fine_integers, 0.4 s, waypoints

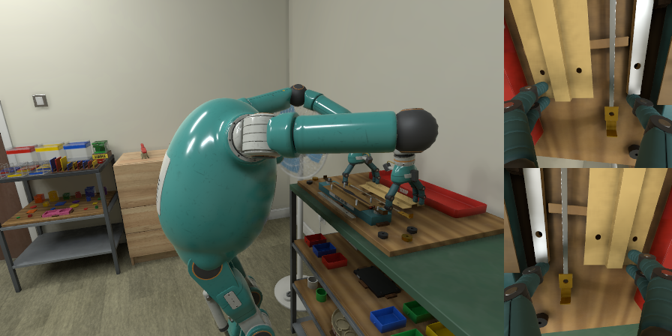R 541 -201 882, 13 1 -99, 99 11 13, 112, tips 0 -65 145, 12 64 147, -12 64 147. L 546 36 882, 13 -1 -99, -98 15 -13, 111, tips 0 65 145, 12 -63 146, -12 -64 146. Base. Camera -149 -908 1280, 24 93 -28, 96 -26 -4
54070,-20141,88186,20306,22750,1413,11181,0,-6511,14539,1151,6382,14685,-1152,6379,14678,54556,3595,88214,-19919,23102,-1429,11108,0,6467,14545,1151,-6343,14641,-1152,-6360,14636,0,0,0

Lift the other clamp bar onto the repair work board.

54037,-20938,89405,20467,22625,1500,11132,0,-6378,14541,1152,6401,14727,-1151,6414,14670,54592,4384,89453,-20087,22988,-1510,11196,0,6525,14548,1151,-6378,14633,-1151,-6349,14602,7,2,0
